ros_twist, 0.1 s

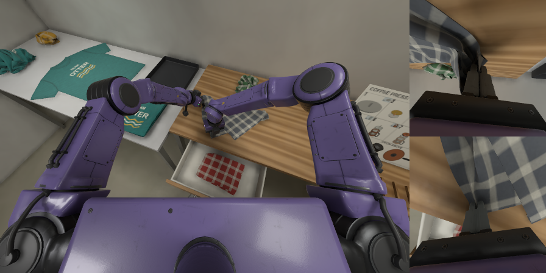R 479 -44 864, 1 0 -100, 25 -97 0, 3. L 693 5 902, 53 -55 -64, 72 69 0, 6. Base. Head 0 62. Camera 114 0 1522, 47 0 -88, 0 -100 0

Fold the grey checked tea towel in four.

right_twist: {linear: {x: -0.004, y: -0.001, z: 0.010}, angular: {x: 0.00, y: 0.00, z: 0.00}}
right_gripper: {position: 0.004}
left_twist: {linear: {x: 0.000, y: 0.000, z: 0.000}, angular: {x: 0.00, y: 0.00, z: 0.00}}
left_gripper: {position: 0.000}
cmd_vel: {linear: {x: 0.000, y: 0.000}, angular: {z: 0.00}}
head: {pan: 0.00, tilt: 0.00}
